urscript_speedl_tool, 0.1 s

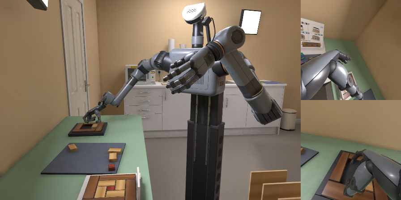R -406 464 1437, 3 87 -49, -100 5 2, 29, tips 17 15 108, 27 77 109, 6 44 74, -13 40 67. L 66 55 684, -83 43 34, 20 -35 92, 96, tips 17 13 122, 29 -106 123, 6 -107 125, -18 -107 121. Base. Camera 524, 0 20 98, 100 0 0

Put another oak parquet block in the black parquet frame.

speedl(in_tool([0.115, 0.012, 0.059, 0.09, 0.66, -0.16]), a=5) # right
rq_move(179) # right
set_thumb([0.000, 0.000, 0.000]) # right
set_index([0.000, 0.000, 0.000]) # right
set_middle([0.000, 0.000, 0.000]) # right
set_ring([0.000, 0.000, 0.000]) # right
speedl(in_tool([0.000, 0.000, 0.000, 0.00, 0.00, 0.00]), a=5) # left
rq_move(0) # left
set_thumb([0.000, 0.000, 0.000]) # left
set_index([0.000, 0.000, 0.000]) # left
set_middle([0.000, 0.000, 0.000]) # left
set_ring([0.000, 0.000, 0.000]) # left
set_base([0.000, 0.000, 0.00])
